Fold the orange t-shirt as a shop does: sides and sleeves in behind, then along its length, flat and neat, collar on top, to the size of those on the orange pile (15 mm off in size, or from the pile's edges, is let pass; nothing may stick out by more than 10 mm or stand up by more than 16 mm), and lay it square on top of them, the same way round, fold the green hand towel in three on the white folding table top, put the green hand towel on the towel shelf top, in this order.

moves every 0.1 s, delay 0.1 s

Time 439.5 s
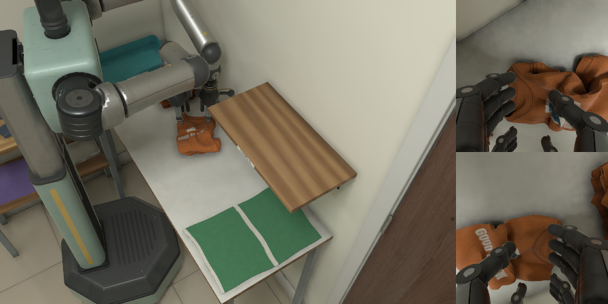C552 R460831552509600501500499600044t500469645i523530647m500530647r477530647e479722493 L486831553492600501500501400044t500531645i523470647m500470647r477470646e454711595

hold
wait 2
L500499498
hold
hold
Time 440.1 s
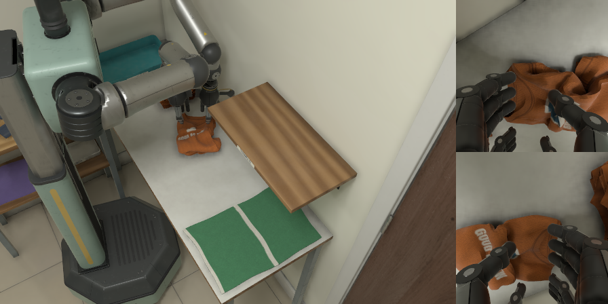C552 R460831552509600501500499600044t500469645i523530647m500530647r477530647e478723493 L486831552493600501500501400044t500531645i523470647m500470647r477470646e454711595

hold
R500503499 L500502499
R500507499 L500507499
R499510499 L499510499500500499500
R499512499e498514498 L499511499
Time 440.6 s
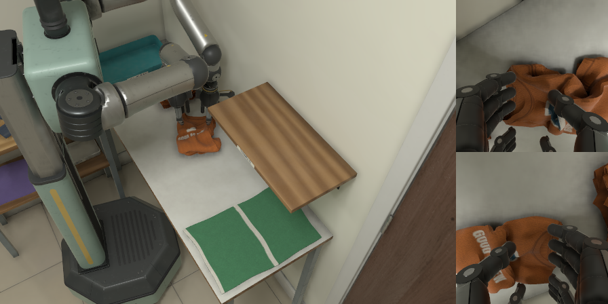C552 R460833552509600500500500600044t500469645i523530647m500530647r477530647e478724493 L486833552493600500500500400044t500531645i523470647m500470647r477470646e455712595

R500512499e498517497 L499512499
R500512499500500501500e498516497 L499513499
R500511499 L499510499
R499508499 L499508499
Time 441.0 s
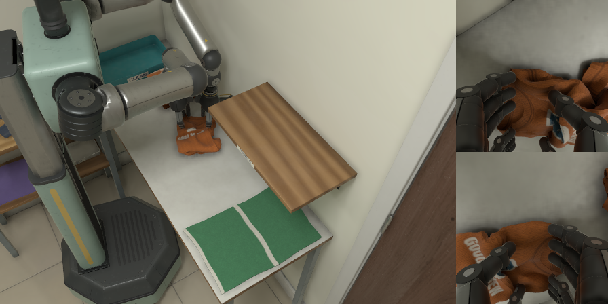C552 R460839553508600500500500600044t500469645i523530647m500530647r477530647e477730492 L486839552493600500500500400044t500531645i523470647m500470647r477470646e455716594

R498504499 L499504500
L499501500
hold
hold
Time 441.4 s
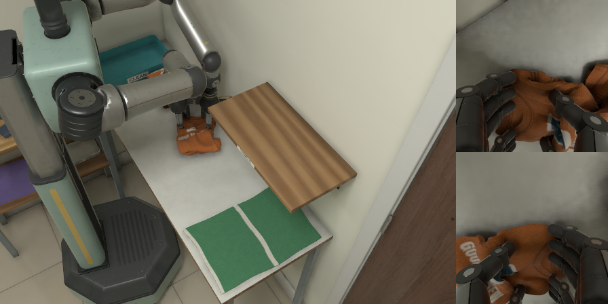C552 R460841552508600500500500600044t500469645i523530647m500530647r477530647e477732492 L486841552493600500500500400044t500532645i523470647m500470647r477470646e455718593

hold
R500499499
R501499499
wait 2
R499499498
hold
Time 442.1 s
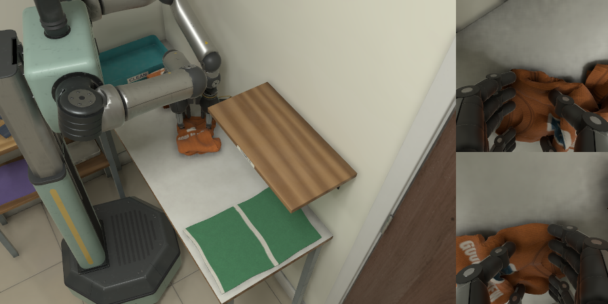C552 R460841552508600500500500600044t500469645i523530647m500530647r477530647e477732492 L486841552494600500500500400044t500532645i523470647m500470647r477470646e455718593

hold
hold
R499500499 L499501499
R500501499 Lt500501501
R500502499 L499501499
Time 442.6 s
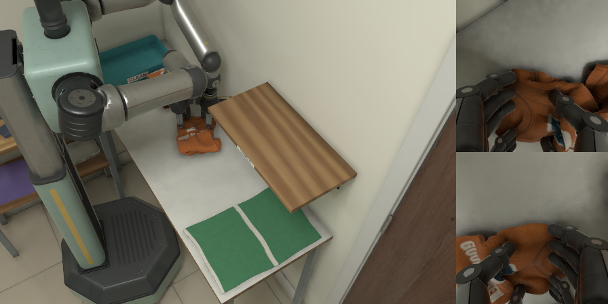C552 R460841552508600500500500600044t500469645i523530647m500530647r477530647e477732492 L486841552493600500500500400044t500532645i523470647m500470647r477470646e455718593

hold
R499501499 L499501499
hold
R500501499 L499502499t500499500
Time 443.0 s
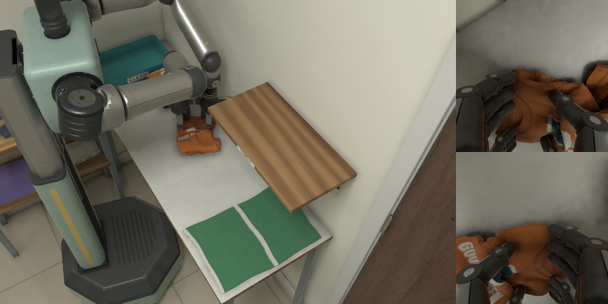C552 R460842552508600500500500600044t500469645i523530647m500530647r477530647e476732492 L486841552494600500500500400045t500532645i523470647m500470647r477470646e455718593

hold
hold
R499501499 L499501499
hold
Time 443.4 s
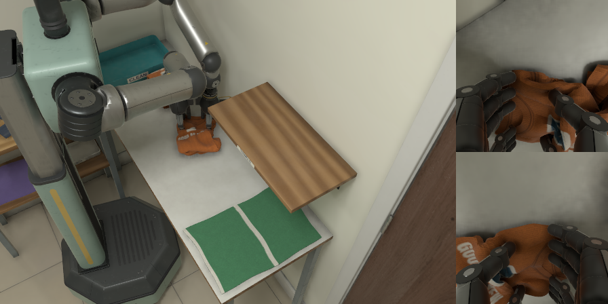C552 R460842552508600500500500600044t500469645i523530647m500530647r477530647e476732492 L486841552494600500500500400044t500532645i523470647m500470647r477470646e455718593

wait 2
Ri500499500r500499500 Lt500499500i500501500m500501500
R500500496t500504500i500496500m500496500r500496500 L499502497t500496500i500504500m500504500r500504500
R500501492t500505500i500495500m500495500r500495500 L499502493t500495500i500505500m500505500r500505500
R500501491t500505500i500495500m500495500r500495500 L499501491t500495500i500505500m500505500
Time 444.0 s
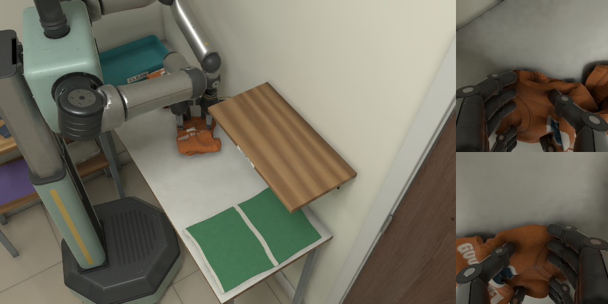C552 R460843552508600500500500600041t500470645i523528647m500529647r477528647e476733492 L486841551494600500500500400040t500530645i523472647m500472647r477472646e455718593

R500500493t500505500i500495500m500495500r500495500 L499502493t500495500i500505500m500505500r500505500
R500501495t500505500i500495500m500495500r500495500 L499502495t500496500i500505500m500505500r500505500
R500501496t500505500i500495500m500495500r500495500 L499501495t500496501i500505500m500505500
R499501495t500505500i500495500m500495500r500495500 L499502495t500497501i500505500m500505500r500505500
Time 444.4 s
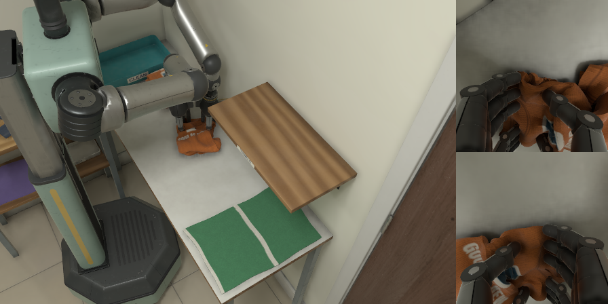C552 R460843549508600501500499600029t500476645i523522647m500523647r477522647e478733490 L486841549494600500500500400027t500522644i523478647m500478647r477478646e456719592

R500502495t500505500i500495500m500495500r500495500 L499502496t500497501i500505500m500505500r500504500
R500501495t500505500i500495500m500494500r500494500 L499502496t500497501i500505500m500505500r500505500
R500501495t500504500i500495500m500494500r500494500 L499502496t500497501i500506500m500506500r500505500
R500502496t500504500i500495500m500494500r500494500 L499502496t500497501i500506500m500506500r500505500
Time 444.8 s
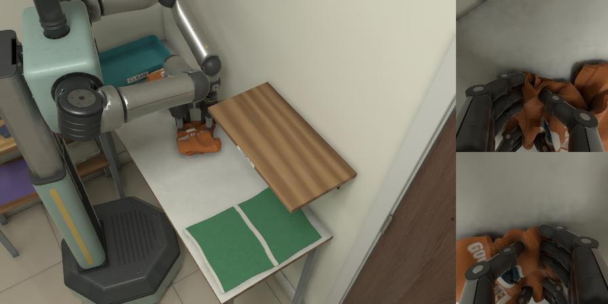C552 R460843548508600501500500600019t500482645i523517647m500518647r477516647e479733489 L486841548494600500500500400015t500516644i523483647m500483647r477483646e456719591

R500502496t500504500i500495500m500494499r500494499 L498502496t500497501i500506500m500506500r500505500
Rt500504500i500495500m500493499r500494499 Lt500496500i500506499m500506499r500505500
R500501497t500504500i500495500r500494500 L499502498i500506499m500507499r500505500
Rt500502500i500495500m500494499r500495500 Lt500496500i500506499m500507499r500505500
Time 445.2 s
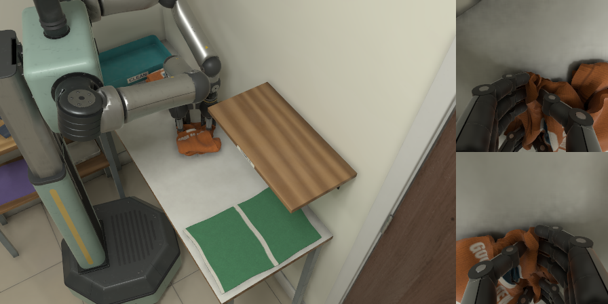C552 R460843547508600501500499600013t500484645i523512647m500514647r477510647e479733488 L486841547494600500500500400008t500513644i523488647m500487647r477488647e456719590

R500502498t500499500i500495500m500493499r500495500 Lt500501501i500506500m500507499r500505500
Rt500499500i500494500r500494500 Li500506500m500503499r500505500
Ri500494500m500493500r500494500 Lt500501500i500507499r500505500
Ri500494499m500493499 Li500508499r500506500
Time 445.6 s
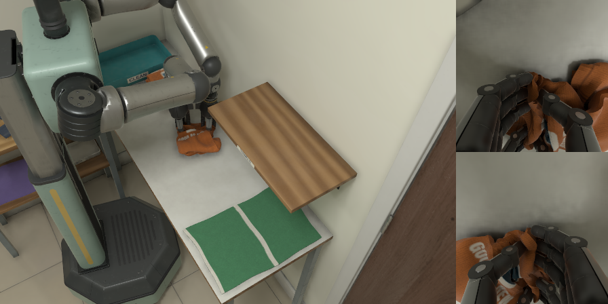C552 R460843547508600501500499600010t500483645i523507647m500511647r477504647e479733488 L486841547494600500500500400007t500513645i523493648m500489648r477493647e457719590

Ri500494500m500493499 L499502499r500506500
Rt500505499i500498499m500496498r500496498 Lt500496499i500504498m500505498r500502499
Rt500510497i500496498m500494497r500494497 Lt500491496i500505496m500508497r500503497
Rt500515494i500494496m500492496r500492496 Lt500486494i500507495m500510496r500505496
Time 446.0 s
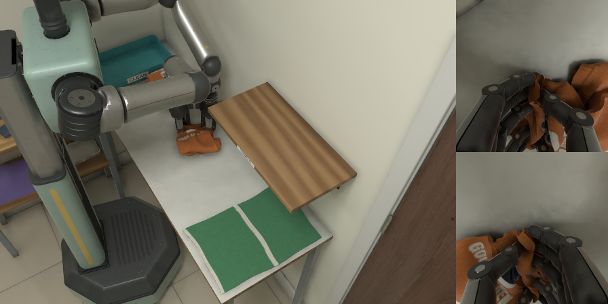C552 R460843547508600501500499600008t500483645i523503647m500508647r477501647e479733488 L486841547494600500500500400006t500513645i523496647m500489647r477498647e457719590

R499501498
Li500507497
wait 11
R499500499 L498500499
R499495500 L498496501
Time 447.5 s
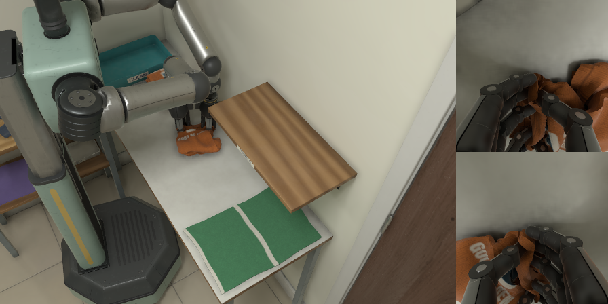C552 R460843547508600500500500600005t500485645i523501645m500508647r477499646e479733488 L486841547494600500500500400004t500511644i523497646m500489647r477501644e457719590

R499489502 L499491503
R499484503500499500500 L499486503500499500500r500501500
R499482502 L499483503
R499480501500499500500 L499481503501499499500
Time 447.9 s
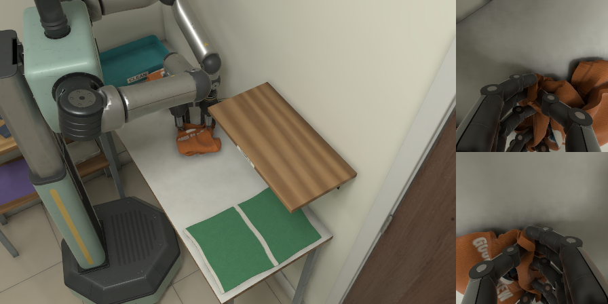C552 R460839548508600500499500600005t500486645i523500645m500508647r477498646e480731488 L486838548494600500501500400004t500511644i523497646m500489647r477502644e456717592

R499480501500499500500 L499481502501499500500
R499478500500499500500 L499480501500499500500
R499478499500499500500 L499479500500498500500
R500476498500498500500m500491497 L500477498500498500500
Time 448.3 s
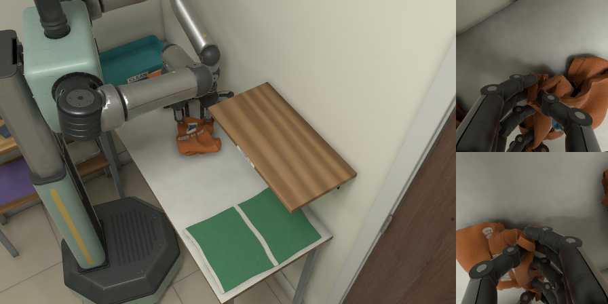C552 R460830549508600501498500600005t500486645i523500644m500508647r477498646e482726488 L486830549494600501502501400004t500511644i523497646m500489647r477502644e455711595

R499476496500497500500e505484497 L500477496500497500500
R500475492500497499500e506480496 L500476494500497500500
R500475490499497499500e505475497 L500475492500497500500
R500474488499497500500e506472494 L501474490500497500500
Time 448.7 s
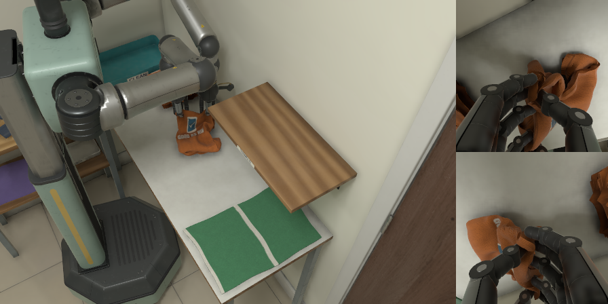C552 R460821548508600501494500600005t500486644i523500644m500508647r477498646e484718486 L486821549494600500506501400004t500511644i523497646m500489647r477502644e453705596

R501474486500497500500e506467492 L501474488499497500500e501493496
R502474483500497499500e505466491 L501474487499497500500e501486495
R502474482499497499500e505472488 L501473486500496500500e502484494
R501474482499497500500e505475487 L501473486500497500500e501485494
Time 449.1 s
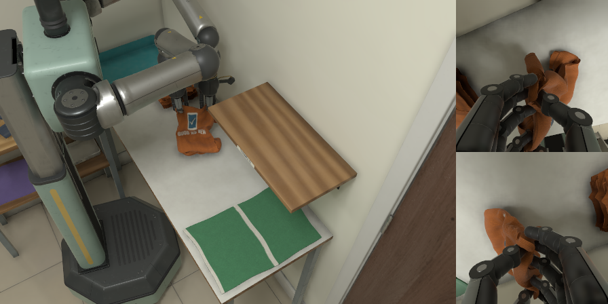C552 R461809542509600501489500599005t500486644i523499644m500508647r477498646e486704483 L487809544495600499511500401004t500511644i523498646m500489647r477502644e453699596

R501474483499496500500e502469488 L501474487499497500500
R501475483499496500500e502470486 L501474487500496500500
R501475483500496500500e503476483 L500475487500495500500
R501476483500495500500e502475483 L500476486500495500500
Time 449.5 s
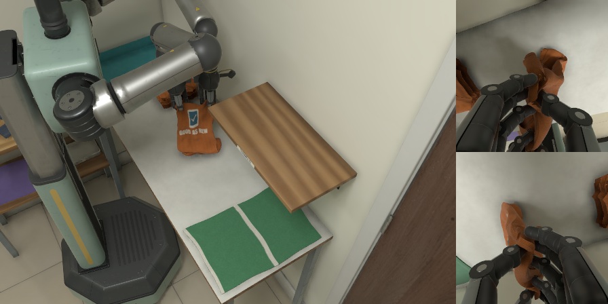C552 R462798534510600501483501599005t500486644i523499644m500508647r477498646e488692478 L487798539495600499517500401004t500511644i523498646m500489647r477502644e453693594

R501477482499495500500e499471484 L501476486500495500500
R501478482499495500500e499475483 L500478486500495500500
R501478482500495500500e502482479 L500478487500496500500
R500479483500496500500e502485479 L500479488500496500500
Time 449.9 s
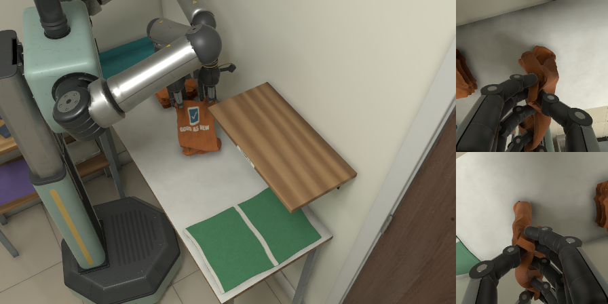C552 R463788527510600501476501597005t500486644i523499644m500508647r477498646e488680470 L488788533496600498524499403004t500511644i523498646m500489647r477501644e453688591

R500479484500496500500 L500479487499496500500e499485492
R500479486499496500500 L499479489499496500500e498479489
R500480488499496500500 L499479491500496500500
R499481489499497500500 L498480492500496500500
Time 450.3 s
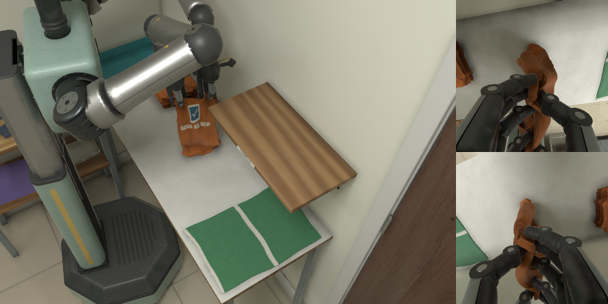C552 R463780521509600502471501596005t500486644i523499644m500508647r477498646e488673461 L488780529496600497529499404004t500511644i523498646m500489647r477501644e453680588

R500481490500497500500 L498481493500497500500
R499482492500497500500 L499482494500497500500
R499484493499498500500 L499484494
R499485494499498500500 L498485496500498500500e497490495
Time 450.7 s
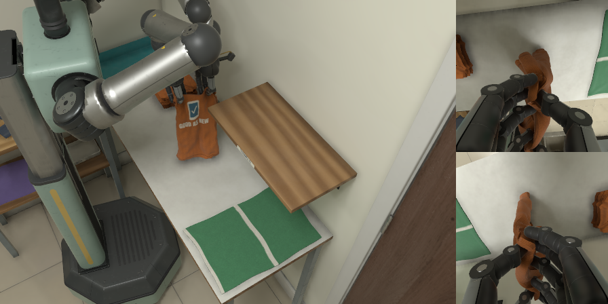C552 R464771516509600502465501594005t500486644i523499644m500508647r477498646e487669455 L488771525496600497535499406004t500511644i523498646m500489647r477501644e452676586

R499487495500498500500 L498486497500498500500e496488495
R498492496 L498492498e498493496
L499497498
hold
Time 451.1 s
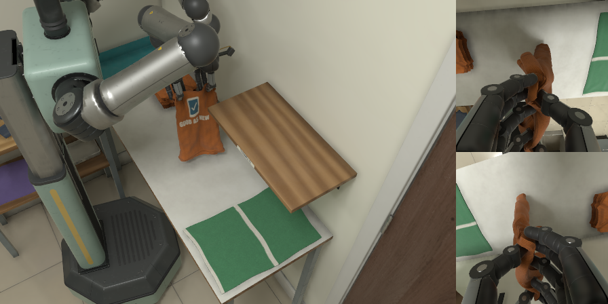C552 R464766514509600502463501593005t500486644i523499644m500508647r477498646e486666451 L487766524496600497537499407004t500511644i523498646m500489647r477501644e450671585

hold
hold
R499499500
L498499500
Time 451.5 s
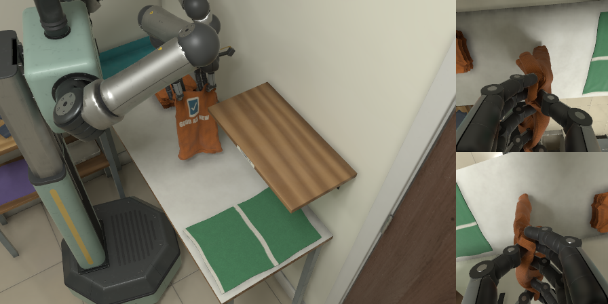C552 R464766514509600502463501593005t500486644i523499644m500508647r477498646e486666451 L488766524496600497537499407004t500511644i523498646m500489647r477501644e450671585

L498499501
hold
hold
hold
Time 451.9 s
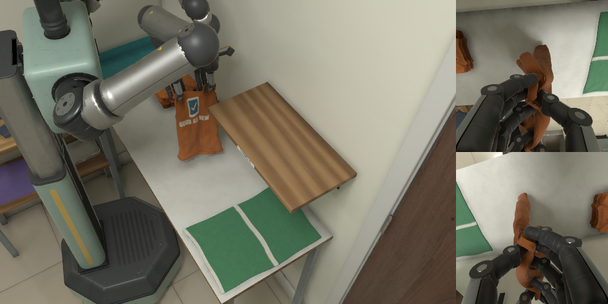C552 R464766514509600502463501593005t500486644i523499644m500508647r477498646e486666451 L487766524496600497537499407004t500511644i523498646m500489647r477501644e450671585

hold
hold
hold
hold
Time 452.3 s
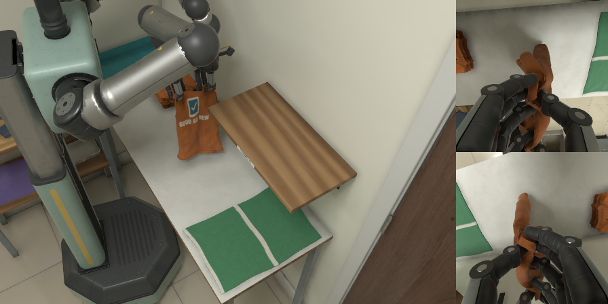C552 R464766514509600502463501593005t500486644i523499644m500508647r477498646e486666451 L487766524496600497537499407004t500511644i523498646m500489647r477501644e450671585

hold
hold
hold
hold
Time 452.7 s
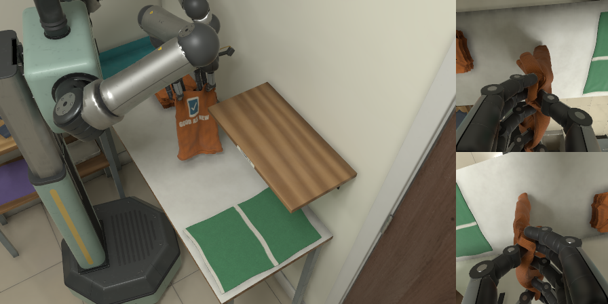C552 R464766514509600502463501593005t500486644i523499644m500508647r477498646e486666451 L487766524496600497537499407004t500511644i523498646m500489647r477501644e450671585

hold
hold
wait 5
B493499508
B480495524
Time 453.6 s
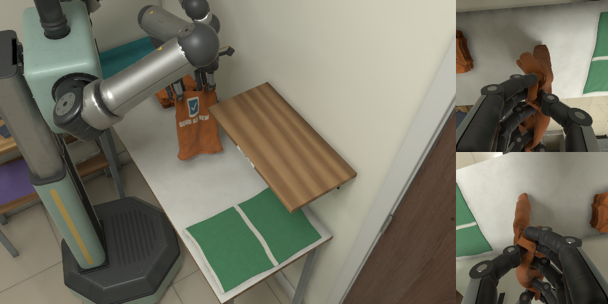C552 R464766514509600502463501593005t500486644i523499644m500508647r477498646e486666451 L487766524496600497537499407004t500511644i523498646m500489647r477501644e450671585

B466491541
B457489553
B456489553
L498499499 B462490546
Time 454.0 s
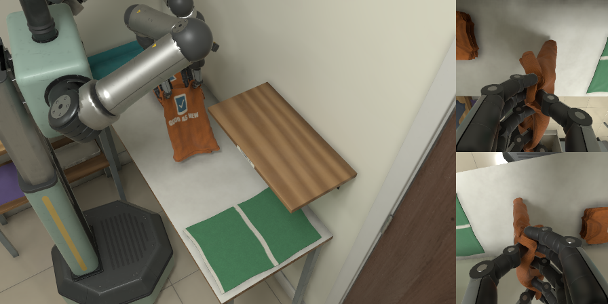C552 R453766517508600503455501589005t500486644i523499644m500508647r477498646e478665456 L476766529496600497545499411004t500511644i523498646m500489647r477501644e427671586

B476494530
B491498513
hold
hold
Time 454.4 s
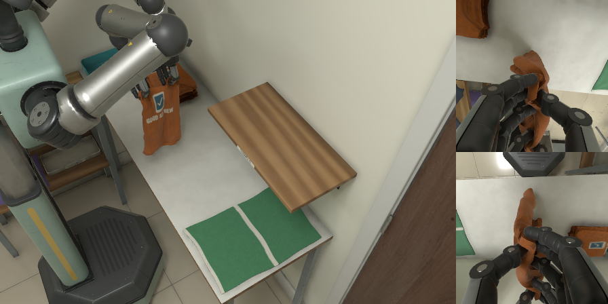C552 R435765517509600504445502583004t500487644i523499644m500509647r477498646e471666460 L456765531497600497555499417003t500510644i523498646m500489647r477501644e408672583

hold
hold
hold
hold
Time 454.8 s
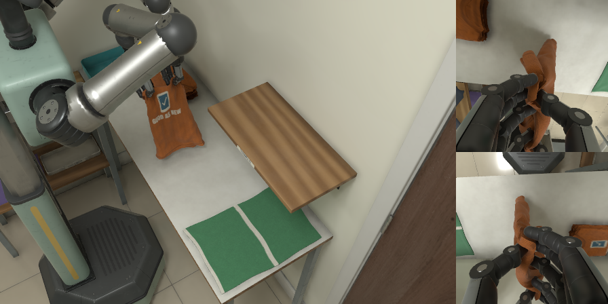C552 R437766518508600504445501583004t500487644i523499644m500509647r477498646e472666460 L458766532496600496555499417004t500510644i523498646m500489647r477501644e409671584

hold
hold
hold
hold
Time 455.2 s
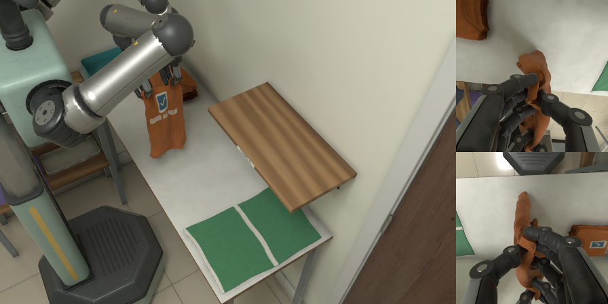C552 R437766517508600504445501583004t500487644i523499644m500509647r477498646e471666460 L458766532497600496555499417003t500510644i523498646m500489647r477501644e409672584

hold
hold
hold
hold
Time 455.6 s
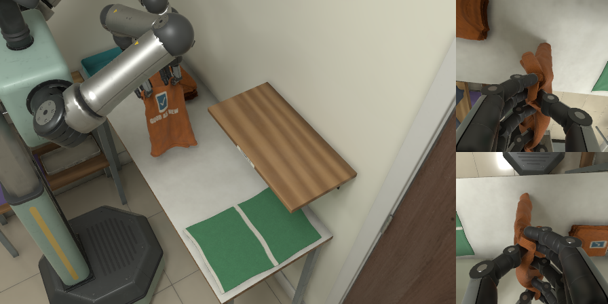C552 R436766517508600504445501583004t500487644i523499644m500509647r477498646e471666460 L457766532497600497555499417004t500510644i523498646m500489647r477501644e409671584

hold
hold
hold
hold
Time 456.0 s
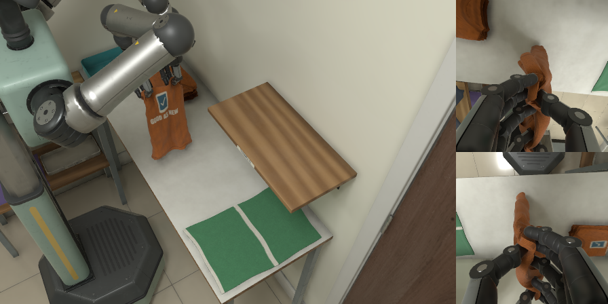C552 R437766517508600504445501583004t500487644i523499644m500509647r477498646e471666460 L458766532496600496555499417004t500510644i523498646m500489647r477501644e409671584

hold
hold
hold
hold
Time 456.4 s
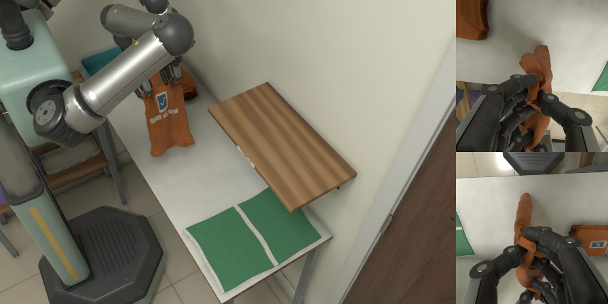C552 R437766517508600504445501583004t500487644i523499644m500509647r477498646e471666460 L458766532497600496555499417004t500510644i523498646m500489647r477501644e409671584

hold
hold
hold
hold
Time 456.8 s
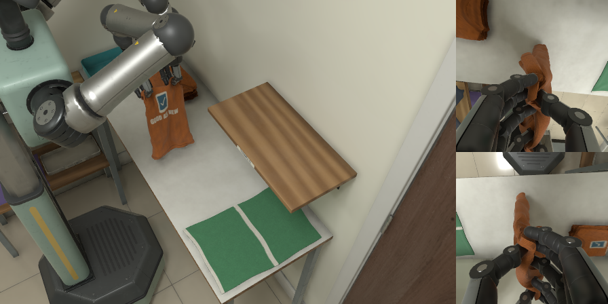C552 R437766517508600504445501583004t500487644i523499644m500509647r477498646e471666460 L458766532497600496555499417004t500510644i523498646m500489647r477501644e409671584

hold
hold
hold
hold
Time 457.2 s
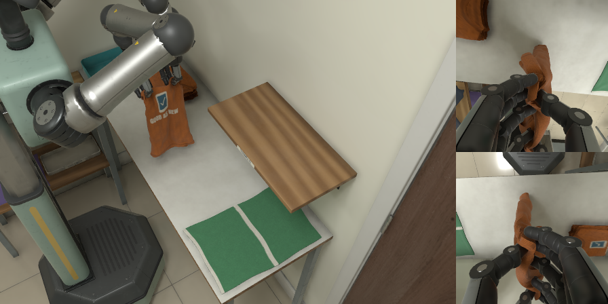C552 R437766517508600504445501583004t500487644i523499644m500509647r477498646e471666460 L458766532497600496555499417004t500510644i523498646m500489647r477501644e409671584

hold
hold
hold
hold
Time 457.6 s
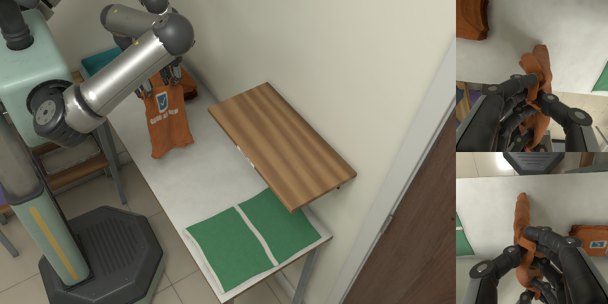C552 R437766517508600504445501583004t500487644i523499644m500509647r477498646e471666460 L458766532497600496555499417004t500510644i523498646m500489647r477501644e409671584

hold
hold
R501498495 L501498495
R504497490 L504497489
